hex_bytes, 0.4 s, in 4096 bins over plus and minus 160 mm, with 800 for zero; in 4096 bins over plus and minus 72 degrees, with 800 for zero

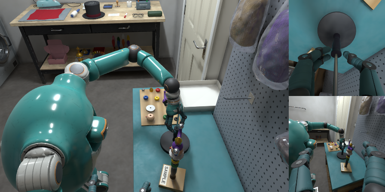R -72 523 254, 26 7 96, 96 -13 -25, 126, tips 0 -75 146, 12 74 147, -12 74 147. L 156 805 686, 16 95 -26, 87 -1 49, 31, tips 0 25 145, 12 -23 146, -12 -24 147. Base. Camera 934, -1 65 76, 100 1 0

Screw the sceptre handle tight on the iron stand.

8008008008008008000008008008008008008008008008008007EC7F56BB809404CC78007C17FF80084B80180083E801800800800
